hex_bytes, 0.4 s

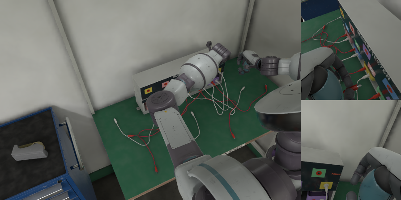R 423 946 1104, -27 90 34, 6 -34 94, 7, tips 24 39 133, 26 78 135, 9 55 93. L 214 997 1065, 22 89 40, 87 -37 34, 0, tips 24 -45 133, 28 -68 135, 9 -56 79. Base. Camera 1190, -6 73 68, 100 8 0

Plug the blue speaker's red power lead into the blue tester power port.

800800800800800800F0480080080080080080080080080086F9159297B282E768FFF800800800800800800800800800800800800
